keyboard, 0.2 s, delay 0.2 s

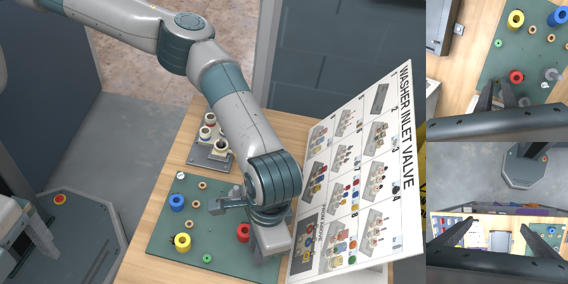R -256 538 172, 0 100 0, 36 0 93, 128. L 89 746 326, 0 100 0, -25 0 97, 21. Camera 776, 0 78 63, 100 0 0

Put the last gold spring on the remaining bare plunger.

-
